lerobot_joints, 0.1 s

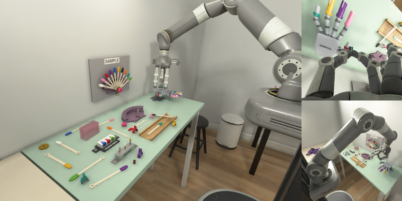R joints 20 45 24 81 -32 72 -141, 676 -16 140, -8 11 -99, -57 81 14, 0, tips 0 -12 175, 30 106 171, 0 8 177, -30 107 170. Torso joints 757. Camera 63 788 423, 61 -70 -37, -74 -67 6
{"j1.pos": 19.8, "j2.pos": 44.8, "j3.pos": 23.9, "j4.pos": 81.4, "j5.pos": -31.9, "j6.pos": 72.5, "j7.pos": -140.7, "grip.pos": 0, "thumb_x.pos": 0.0, "thumb_y.pos": -11.6, "thumb_z.pos": 174.8, "index_x.pos": 30.3, "index_y.pos": 106.2, "index_z.pos": 170.6, "middle_x.pos": 0.0, "middle_y.pos": 7.7, "middle_z.pos": 177.5, "ring_x.pos": -30.3, "ring_y.pos": 107.1, "ring_z.pos": 169.5, "t1.pos": 756.5}

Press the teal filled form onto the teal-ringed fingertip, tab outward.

{"j1.pos": 25.0, "j2.pos": 44.2, "j3.pos": 21.9, "j4.pos": 82.1, "j5.pos": -28.9, "j6.pos": 71.6, "j7.pos": -137.4, "grip.pos": 0, "thumb_x.pos": 0.0, "thumb_y.pos": 3.2, "thumb_z.pos": 167.7, "index_x.pos": 30.3, "index_y.pos": 98.7, "index_z.pos": 175.2, "middle_x.pos": 0.0, "middle_y.pos": -16.5, "middle_z.pos": 164.2, "ring_x.pos": -30.3, "ring_y.pos": 99.1, "ring_z.pos": 174.1, "t1.pos": 756.5}
